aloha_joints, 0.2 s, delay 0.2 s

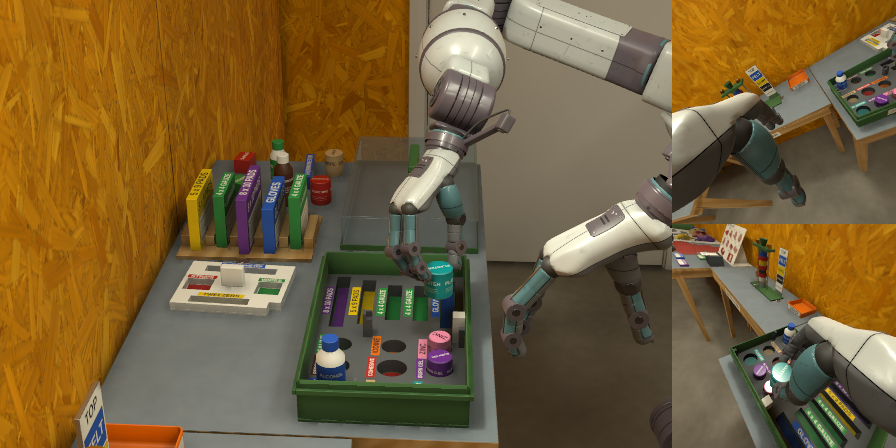R joints 145 34 -100 118 80 -48 70, 650 116 161, -18 30 -94, 88 48 -1, 35, tips 22 30 153, 30 87 155, 6 83 154. L joints 139 97 -71 124 89 -84 27, 544 500 274, 0 0 -100, -100 0 0, 119, tips 21 14 152, 30 -130 154, 6 -130 154. Torso joints 274. Base. Camera 848 1505 913, -3 -90 -44, -100 5 -2
[2.426, 1.689, -1.239, 2.158, 1.560, -1.469, 0.477, 1.00, 0.021, 0.014, 0.152, 0.030, -0.130, 0.154, 0.006, -0.130, 0.154, 2.522, 0.601, -1.744, 2.055, 1.394, -0.846, 1.217, 0.29, 0.022, 0.030, 0.153, 0.030, 0.087, 0.155, 0.006, 0.083, 0.154, 0.274, 0.000, 0.000, 0.000]

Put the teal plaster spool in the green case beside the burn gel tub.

[2.427, 1.689, -1.238, 2.158, 1.562, -1.469, 0.477, 1.00, 0.021, 0.014, 0.152, 0.030, -0.130, 0.154, 0.006, -0.130, 0.154, 2.480, 0.396, -1.744, 1.916, 1.341, -0.825, 1.272, 0.17, 0.022, 0.039, 0.152, 0.030, 0.082, 0.153, 0.006, 0.081, 0.154, 0.273, 0.000, 0.000, 0.000]
